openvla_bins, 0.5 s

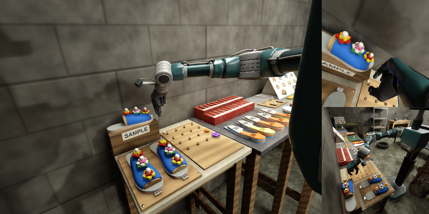R -15 27 722, 11 94 31, -32 -26 91, 12, tips 15 28 124, 15 66 125, 7 44 74, -10 40 66, -21 39 60. Base. Camera 419, -10 -94 -32

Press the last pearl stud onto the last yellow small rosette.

149 175 189 126 114 124 33 128 128 128 128 128 128 128 128 128 128 128 128 128 128 128 128 128 128
